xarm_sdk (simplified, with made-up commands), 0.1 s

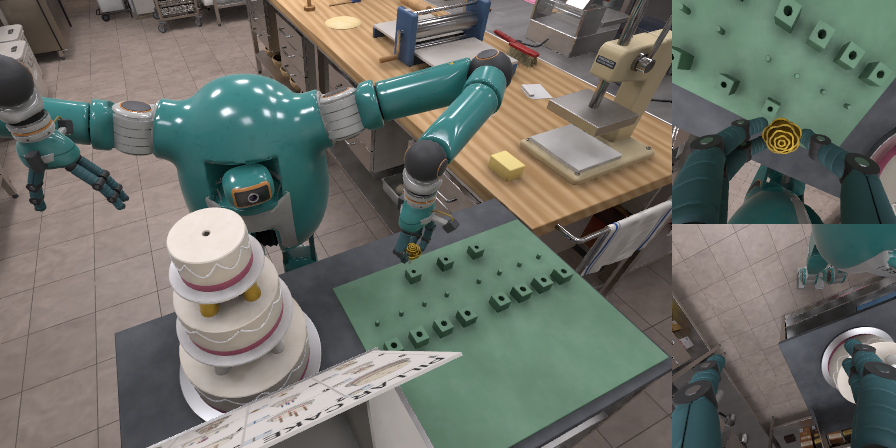R 260 -278 298, 0 0 -100, 0 100 0, 126, tips 0 -75 146, 12 74 147, -12 74 147. L 298 356 132, 0 0 -100, 71 -70 0, 32, tips 0 24 145, 12 -25 147, -12 -24 147. Base. Camera 854 168 786, -71 4 -71, 8 100 -2
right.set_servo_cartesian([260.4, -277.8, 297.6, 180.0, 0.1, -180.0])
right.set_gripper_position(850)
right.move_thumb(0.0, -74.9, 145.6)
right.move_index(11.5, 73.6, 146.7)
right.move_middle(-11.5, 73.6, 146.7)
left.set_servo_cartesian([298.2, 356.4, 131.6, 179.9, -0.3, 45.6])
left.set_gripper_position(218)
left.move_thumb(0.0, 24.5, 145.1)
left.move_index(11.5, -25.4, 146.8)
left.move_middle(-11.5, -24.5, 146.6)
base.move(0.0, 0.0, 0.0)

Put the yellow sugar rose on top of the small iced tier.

right.set_servo_cartesian([260.7, -278.0, 297.3, 180.0, 0.1, -180.0])
left.set_servo_cartesian([318.1, 329.1, 172.6, 179.9, -0.3, 44.6])
left.set_gripper_position(118)
left.move_thumb(0.0, 16.5, 143.2)
left.move_index(11.5, -18.4, 144.8)
left.move_middle(-11.5, -18.5, 144.6)
